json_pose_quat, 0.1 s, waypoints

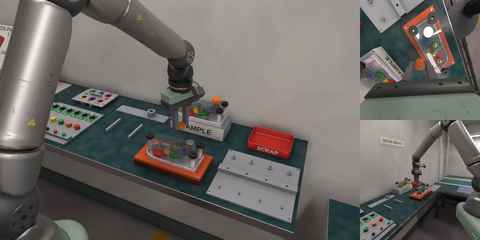R 388 -371 119, 1 0 -100, -50 87 0, 30. Base. Camera -342 -247 601, 83 -14 -54, -16 -99 0
{"arm": {"position": [0.388, -0.371, 0.119], "rotation": [0.002, -0.257, 0.966, -0.002], "gripper": 0.030}, "base": [0.000, 0.000, 0.000]}

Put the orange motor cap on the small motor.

{"arm": {"position": [0.322, -0.384, 0.130], "rotation": [-0.005, -0.257, 0.966, -0.001], "gripper": 0.001}, "base": [0.000, 0.000, 0.001]}
